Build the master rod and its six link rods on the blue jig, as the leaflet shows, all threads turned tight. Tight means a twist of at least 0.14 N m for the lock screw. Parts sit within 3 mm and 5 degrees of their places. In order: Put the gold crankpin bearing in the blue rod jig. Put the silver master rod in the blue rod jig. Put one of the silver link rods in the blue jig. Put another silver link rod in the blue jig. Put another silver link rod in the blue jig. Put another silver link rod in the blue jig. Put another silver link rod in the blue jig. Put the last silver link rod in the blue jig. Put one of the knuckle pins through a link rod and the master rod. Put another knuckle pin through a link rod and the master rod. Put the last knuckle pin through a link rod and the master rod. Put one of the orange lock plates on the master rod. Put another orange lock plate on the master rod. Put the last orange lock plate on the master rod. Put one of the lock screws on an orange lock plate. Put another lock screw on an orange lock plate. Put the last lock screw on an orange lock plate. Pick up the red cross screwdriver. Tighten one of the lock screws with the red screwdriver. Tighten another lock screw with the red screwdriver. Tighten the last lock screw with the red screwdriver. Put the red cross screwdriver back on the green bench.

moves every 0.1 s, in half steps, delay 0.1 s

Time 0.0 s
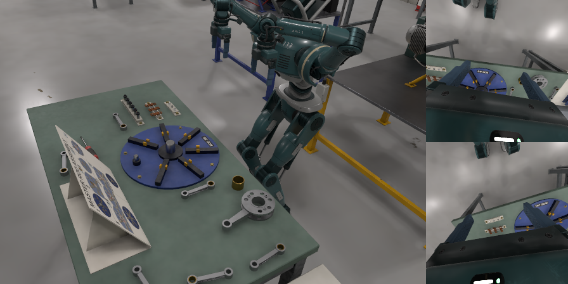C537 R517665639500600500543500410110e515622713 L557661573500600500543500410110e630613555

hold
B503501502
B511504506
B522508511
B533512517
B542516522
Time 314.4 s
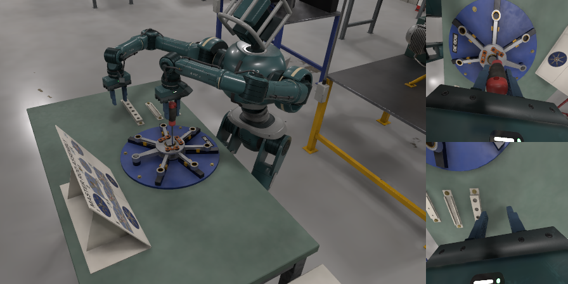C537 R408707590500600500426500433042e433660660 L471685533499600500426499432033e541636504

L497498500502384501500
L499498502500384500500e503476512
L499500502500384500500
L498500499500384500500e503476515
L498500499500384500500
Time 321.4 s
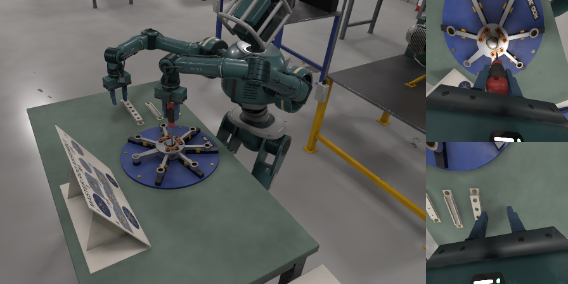C537 R408707590500600500426500433042e433660660 L471686533500600499590500456033e542626510

L502508501501616498500e499528482
L502508501501616498500e498526483
L502508501501616498500e498526483
L503508500501618498500e498528483
L503508500501618498500e497528485
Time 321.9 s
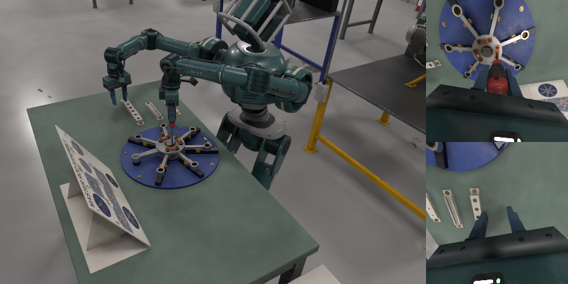C537 R408707590500600500426500433042e433660660 L471687533499600499504499400033e542632506

L500508500501618498500e494528488
L500508500501616498500e492526491
L500508500501618498500e495524491
L501508498501616498500e493524492
L501508498501616498500e496524492
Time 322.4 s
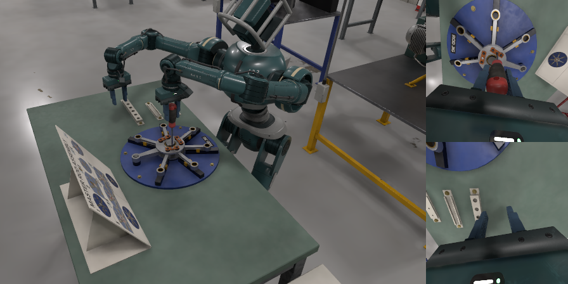C537 R408707590500600500426500433042e433660660 L471687533499600500414499450033e541637503

L500508500501616498500e494522495
L500508500501616498500e492520497
L498508499501618498500e491520498
L498508499501618498500e494518498
L499508502501616498500
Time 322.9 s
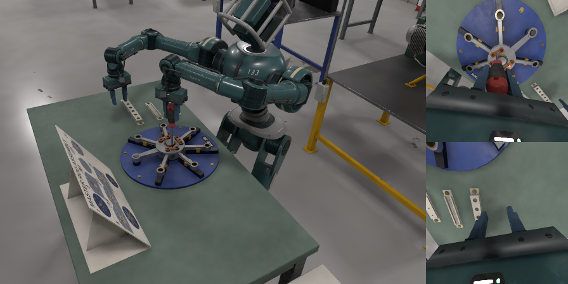C537 R408707590500600500426500433042e433660660 L471687532500600500415499552033e540642502

L499508502501610498500
L499508502501570498500
hold
hold
hold
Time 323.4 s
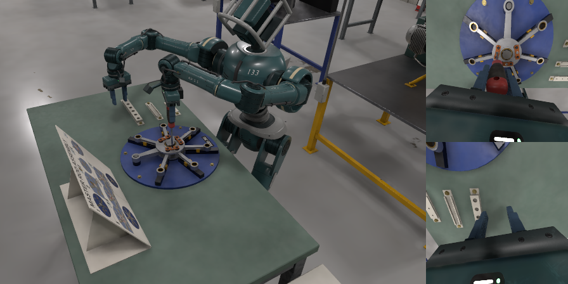C537 R408707590500600500426500433042e433660660 L471687532500600500471500596033e538645503

L500498500501494498500
L500488500501478498500
L502488501502442501500e504484501
L503492500502406501500e508480499
L503498500500390500500e507484501
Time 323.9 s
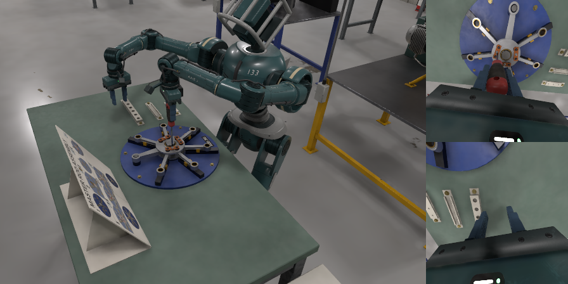C537 R408707590500600500426500433042e433660660 L471685533501600501451500587033e539643503

L500500500500386500500
L502500501500386500500
L502498501500388500500e506482502
L502500501500388500500
L502500501500388500500e506480505
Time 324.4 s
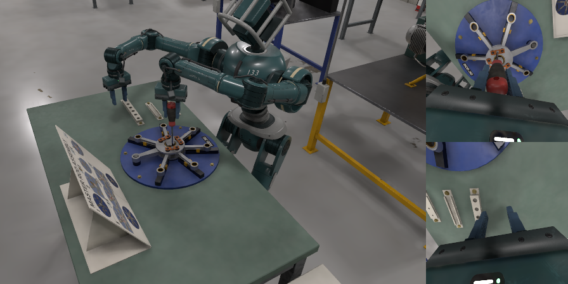C537 R408707590500600500426500433042e433660660 L471685533500600501401500510033e540639503

L500500500500386500500
L499498502500384500500e507478508
L499500502500386500500
L499500502499388502500
L499500502500386500500e504478511
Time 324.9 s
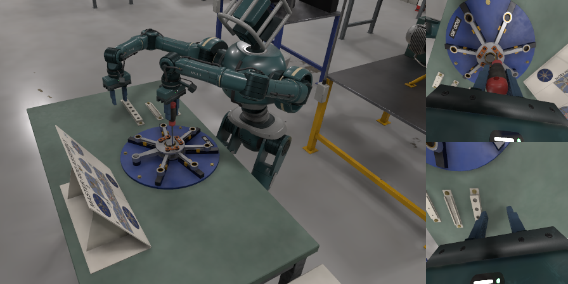C537 R408707590500600500426500433042e433660660 L471685533499600500443500418033e541634505

L499498502502386501500
L499498502502388501500e503476512
L498500499500388500500
L498500499500386500500
L498498499499386502500e503476518
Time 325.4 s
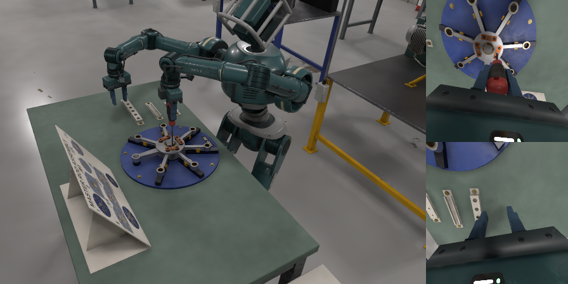C537 R408707590500600500426500433042e433660660 L471685533500600499554500416033e542628508

L498498499499388502500
L498500499502386501500e502476520
L500504497502386501500
L500506497500394500500
L500510500500436500500
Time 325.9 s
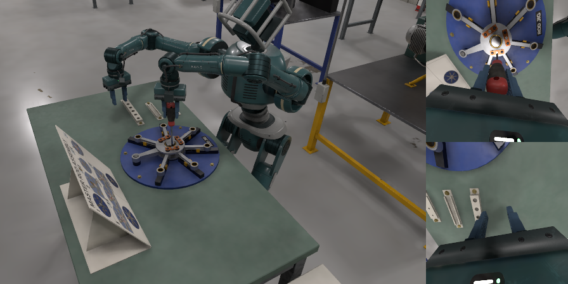C537 R408707590500600500426500433042e433660660 L471685533500600499600500509033e543622513

L500512500499478502500e499494507
L500510500500496500500
hold
hold
L500506500500508500500
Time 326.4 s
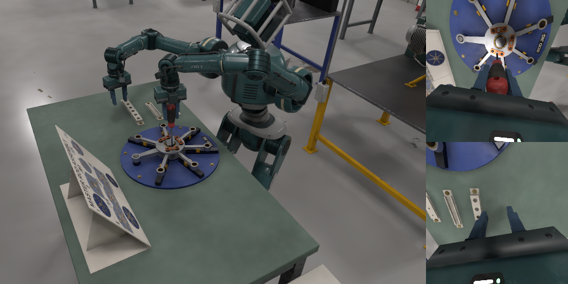C537 R408707590500600500426500433042e433660660 L471687533500600499593500537033e542621515

L500506500500536500500
L502508501500566500500
L500508500500582500500e498518483
L500508500501586498500e498516486
L500508500501588498500
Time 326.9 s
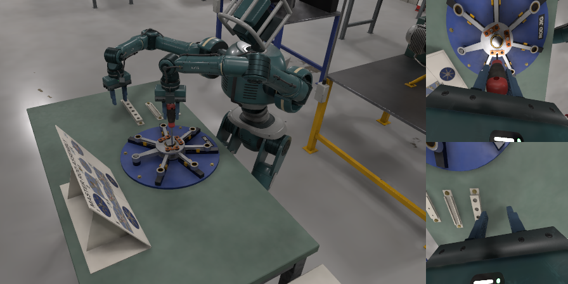C537 R408707590500600500426500433042e433660660 L471687533500600499600500498033e542623512

L502508501500580500500
L502508501500550500500
L500508500500522500500
hold
hold
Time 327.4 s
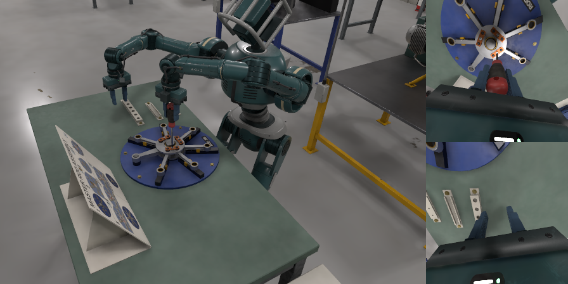C537 R408707590500600500426500433042e433660660 L471687533499600499585500448033e542626510

L500508500501536498500
L500508500501562498500e497514490
L502508501501546498500
L500508503500520500500
hold
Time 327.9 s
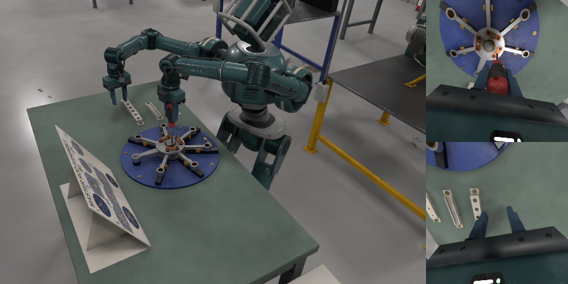C537 R408707590500600500426500433042e433660660 L471687533499600499568500427033e542628509

hold
L500508500
hold
L500506500
L498498499501496498500
R502500497 L497488500501486498500
R518494487495500496500 L497474500500476500500
